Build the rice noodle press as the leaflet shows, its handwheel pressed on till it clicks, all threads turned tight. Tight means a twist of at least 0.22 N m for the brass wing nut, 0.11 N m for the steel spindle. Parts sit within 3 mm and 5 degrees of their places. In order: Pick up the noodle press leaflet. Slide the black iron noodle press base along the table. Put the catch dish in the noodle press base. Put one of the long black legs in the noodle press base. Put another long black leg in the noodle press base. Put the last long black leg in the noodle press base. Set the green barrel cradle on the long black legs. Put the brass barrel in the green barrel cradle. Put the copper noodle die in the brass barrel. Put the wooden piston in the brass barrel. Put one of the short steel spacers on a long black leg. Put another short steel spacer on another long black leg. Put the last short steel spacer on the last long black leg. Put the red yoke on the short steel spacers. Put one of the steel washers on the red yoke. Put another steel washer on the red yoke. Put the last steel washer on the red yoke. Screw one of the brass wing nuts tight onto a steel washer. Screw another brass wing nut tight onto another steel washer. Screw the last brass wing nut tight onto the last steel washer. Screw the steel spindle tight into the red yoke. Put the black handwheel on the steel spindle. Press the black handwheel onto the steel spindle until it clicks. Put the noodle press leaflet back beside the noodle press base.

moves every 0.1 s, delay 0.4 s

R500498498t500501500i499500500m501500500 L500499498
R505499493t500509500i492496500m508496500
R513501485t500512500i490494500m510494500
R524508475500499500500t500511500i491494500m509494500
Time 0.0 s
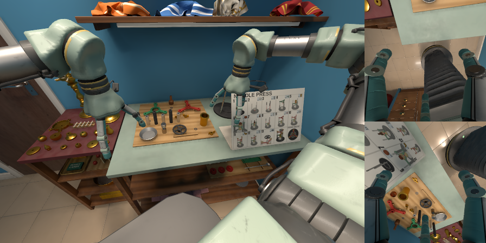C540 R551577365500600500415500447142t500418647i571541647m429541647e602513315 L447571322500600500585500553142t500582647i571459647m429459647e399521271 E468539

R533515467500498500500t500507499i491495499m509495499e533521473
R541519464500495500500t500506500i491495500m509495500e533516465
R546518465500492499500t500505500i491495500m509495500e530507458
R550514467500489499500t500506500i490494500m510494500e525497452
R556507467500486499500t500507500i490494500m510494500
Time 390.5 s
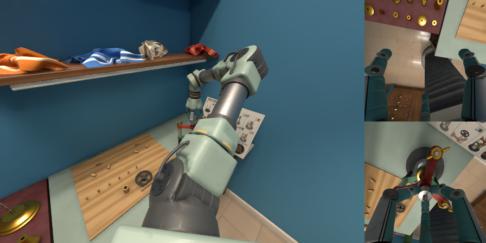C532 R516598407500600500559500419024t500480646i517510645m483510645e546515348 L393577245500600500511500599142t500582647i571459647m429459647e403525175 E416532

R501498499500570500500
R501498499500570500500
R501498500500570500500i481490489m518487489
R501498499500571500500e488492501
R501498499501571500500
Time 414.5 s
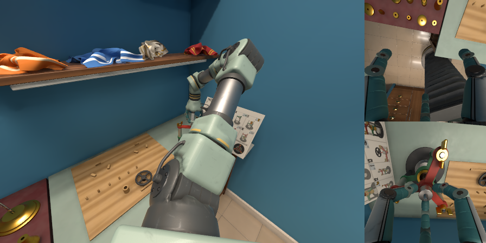C532 R516601407500600500408500461036t500474646i522513646m477513647e542512348 L393577245500600500511500599142t500582647i571459647m429459647e403525175 E416532

hold
R501499498
hold
R501499498500502500500t500505500i496498500m504497500
R501498499500506500500
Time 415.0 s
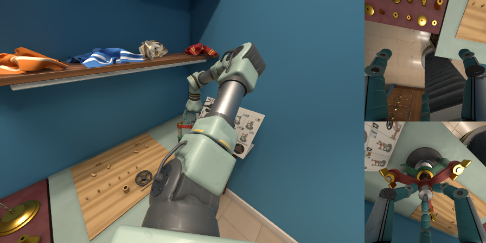C532 R516600407500600500434500424036t500474646i522513646m477513647e544514348 L393577245500600500511500599142t500582647i571459647m429459647e403525175 E416532

R501498499500510500500t500505500i496498500m504497500
R501498499501514500500t500501500i499499500m502499500
R501499499501518500500t500506498i493496497m507496497
R501499498500524500500t500509496i488493494m512494494
R501499499500527500500t500511495i485493493m513492493
R501498499500530500500t500511494i483493492m514491492
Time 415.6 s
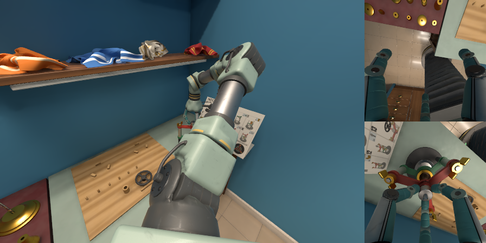C532 R515601407500600500429500429028t500478647i520511647m481511647e544513348 L393577245500600500511500599142t500582647i571459647m429459647e403525175 E416532

R501498498500530500500t500513494i481493491m514489492e496499501
R501498498500530500500t500514493i478493489m515487490
R501498498500526500500t500515493i476493488m515486490
R501497498500520500500i476494488
R501497498500515500500m514485490
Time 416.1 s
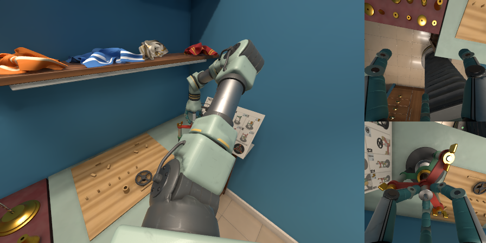C532 R516601407500600500409500458024t500480646i520508646m485512645e542512348 L393577245500600500511500599142t500582647i571459647m429459647e403525175 E416532

R501498498500497500500
Ri475497488m513483490
hold
hold
hold
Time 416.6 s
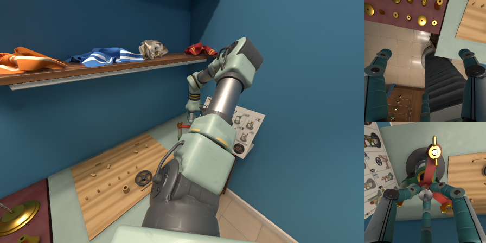C532 R516601407500600500401500487024t500481646i520507646m486512645e541511348 L393577245500600500511500599142t500582647i571459647m429459647e403525175 E416532

Rt500510496i485495494m511490494
Rt500502499i496499499m502497499
Rt500499500i501501500m499500500
Rt500498500i501502500m498501500
Rt500497500i502502500m497501500
Rt500496500i503502500m497502500
hold
Rt500497500i501502500m497501500
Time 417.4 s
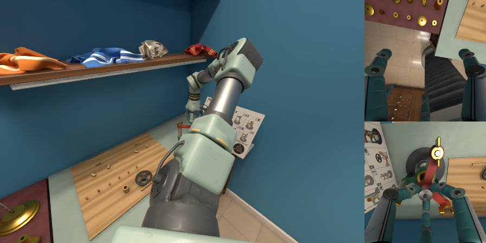C532 R516600407501600500402501480027t500479646i521508646m484512646e541511348 L393577245500600500511500599142t500582647i571459647m429459647e403525175 E416532

Ri500502500m496500500
Rt500498500i500503500
R501495499
R501483499
R500471498t500493501i506504501m494503501
R497464496t500485501i513508501m487507501
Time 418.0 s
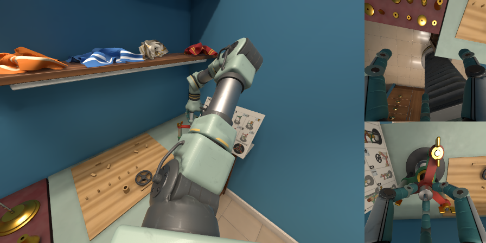C532 R516601407501600500402501481036t500473646i524512646m479514646e541511348 L393577245500600500511500599142t500582647i571459647m429459647e403525175 E416532

R492466491500497501500t500478500i519511500m480511500
R482478483500490501500t500475500i522513500m477513500
R471492474500480501500t500481500i518510500m482510500
R458508464500465500500e499497498
R450519458500453500500i505503499
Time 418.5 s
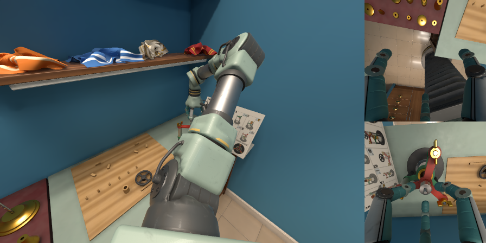C532 R515594407501600500402500481052t500465647i529517647m471517647e540507346 L393577245500600500511500599142t500582647i571459647m429459647e403525175 E416532

R445528454500445500500
R445533453500442500500
R446536454500441500500
R447539455500440501500
R447540455499440501500e472525530
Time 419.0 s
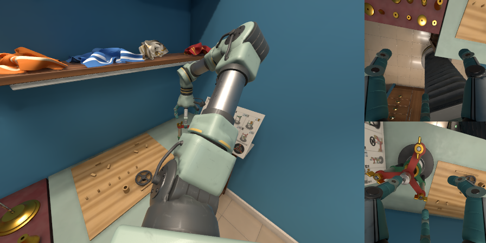C532 R502591396500600500414500449105t500439647i552530647m448530647e540503343 L393577245500600500511500599142t500582647i571459647m429459647e403525176 E416532

R447542455499441501500e465530533
R446544454500442501500e458535535
R447547455500444501500e452542536
R449549456500448501500e451552535
R454549460500456500500
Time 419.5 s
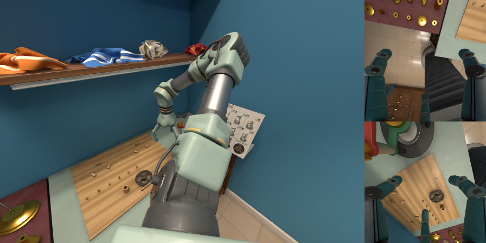C532 R479607378501600500484500401106t500439647i553531646m448530647e532509352 L393577245500600500511500599142t500582647i571459647m429459647e403525176 E416532

R462546467500469501500
R472541475500481501500
R483533484
R491524490
R497513495
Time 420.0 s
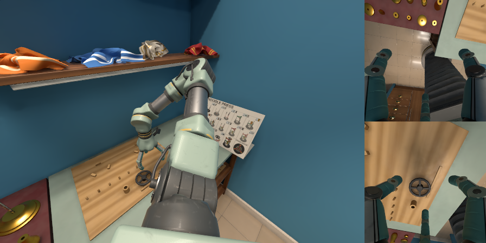C532 R457628359501600500560500420106t500439647i553531646m448530647e513527366 L393577245500600500511500599142t500582647i571459647m429459647e403525176 E416532

hold
hold
hold
R501509500
R501519500
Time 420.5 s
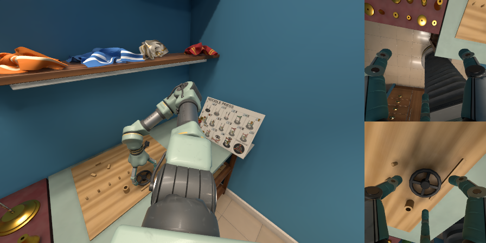C532 R448642352500600500572500431106t500439647i553531646m448530647e506546371 L393577245500600500511500599142t500582647i571459647m429459647e403525175 E416532

R502526500
R502522500
R502514499
hold
hold
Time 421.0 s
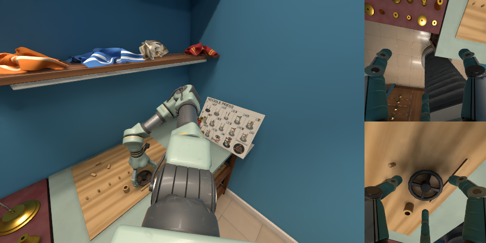C532 R448646353500600500572500431106t500439647i553531646m448530647e505549372 L393577245500600500511500599142t500582647i571459647m429459647e403525176 E416532

Rt500505499i496498500m503498499
Rt500513499i489494500m510495499
Rt500512500i489494500m510494500
Ri495497500m505497500
Rt500492500m501500500
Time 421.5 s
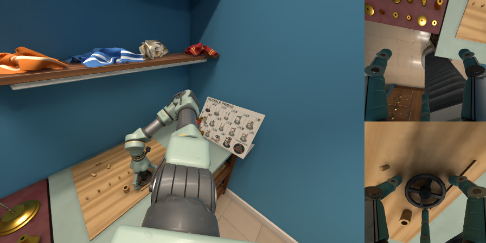C532 R448651353500600500572500431106t500439647i553531646m448530647e505554372 L393577245500600500511500599142t500582647i571459647m429459647e403525175 E416532

Rt500498500i492495500m507496500
Rt500505499i485491498m515491498
Rt500513499i480488497m520488497
hold
Ri481491497m519491497
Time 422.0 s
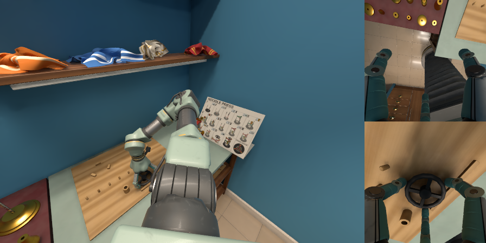C532 R448651353500600500572500431089t500446647i545526646m456526646e505554372 L393577245500600500511500599142t500582647i571459647m429459647e403525175 E416532

hold
R501494499
R501489499
R501482499
R501480499
R501483499
hold
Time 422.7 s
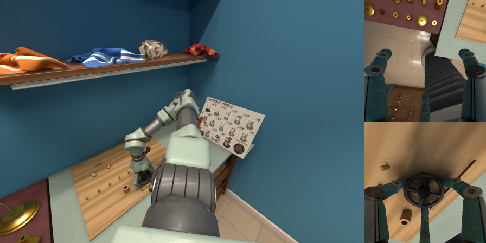C532 R448651353500600500572500431084t500447647i543523647m458523646e505554372 L393577245500600500511500599142t500582647i571459647m429459647e403525175 E416532

hold
hold
hold
hold
R509489504
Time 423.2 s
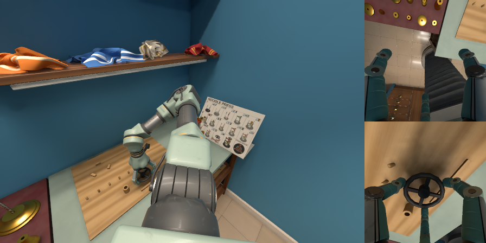C532 R448645353500600500572500431084t500447647i543523647m458523646e505549372 L393577245500600500511500599142t500582647i571459647m429459647e403525175 E416532

R517480511
R529467520
R537458526
R544451531
R548447534
R550445535
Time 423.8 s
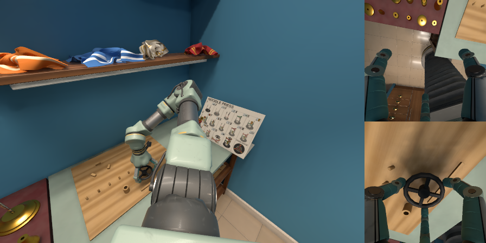C532 R451642355500600500572500431084t500447647i543523647m458523646e506544371 L393577245500600500511500599142t500582647i571459647m429459647e404525175 E416532

R551445536e543457466
R551445537e543468467
R551446537e540476469
R551447537e535482472
R551448538i480492497m519492497
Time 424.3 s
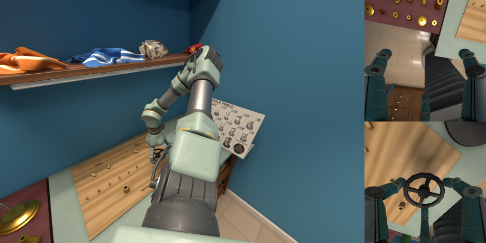C532 R470622369500600500572500431084t500447647i543523647m458523646e519516360 L393577245500600500511500599142t500582647i571459647m429459647e403525175 E416532

R552450540
R553454541
R552460541
R549468539
R543480535
